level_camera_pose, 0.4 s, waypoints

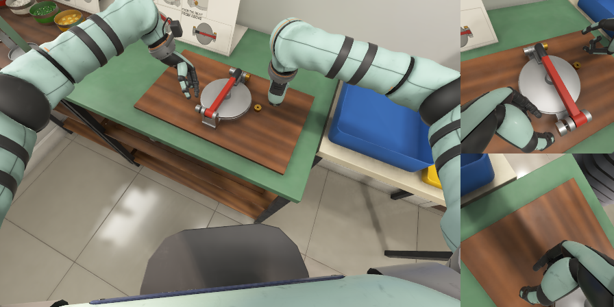R 144 438 412, 18 68 71, -25 73 -64, 18, tips 13 18 105, 13 60 105, 5 37 62. L -98 417 381, 24 65 -72, -35 -63 -69, 17, tips 13 -19 104, 13 -60 105, 5 -37 62. Base. Head -5 54. Camera 503, 1 90 43, 100 -1 0
R536609353518568571475573436018t500500500i500500500m500500500 L475604345524565428465437431017t500500500i500500500m500500500 B500500500 E500500

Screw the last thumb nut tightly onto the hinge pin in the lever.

R537610353501558581517580442018 L475606345541542419472422445017i500501500m500500501 E500499
